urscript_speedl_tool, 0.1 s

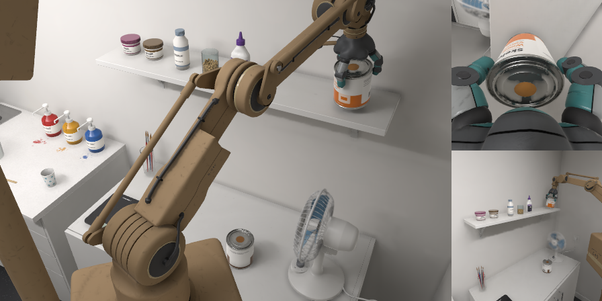R 358 525 1092, 16 97 17, 66 -24 71, 100, tips 0 -62 119, 51 30 120, -52 30 120. Camera 1328, -1 60 80, 100 2 0

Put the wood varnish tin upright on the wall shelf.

speedl(in_tool([0.000, 0.004, 0.026, 0.00, 0.00, 0.00]), a=5)
rq_move(91)
set_thumb([0.000, 0.000, 0.000])
set_index([0.000, 0.000, 0.000])
set_middle([0.000, 0.000, 0.000])
